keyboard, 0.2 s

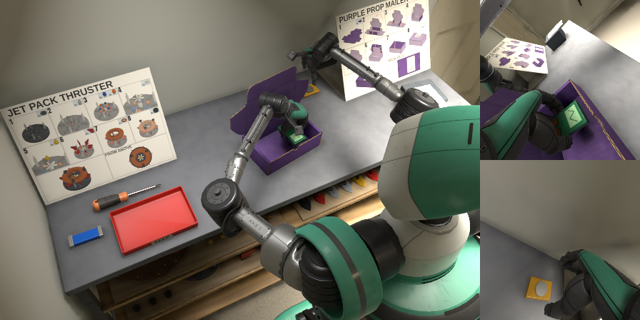R 261 950 1130, 13 99 2, -17 0 98, 79, tips 14 0 124, 24 94 125, 6 93 125, -10 40 66, -21 39 59. L 177 977 880, -8 99 12, -81 1 -58, 45, tips 15 -14 124, 24 -74 125, 6 -74 125, -10 -43 56, -22 -41 51. Base. Camera 1035, 1 79 61, 100 -1 0

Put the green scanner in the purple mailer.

R> x1 L> d1 f25 w1 x15
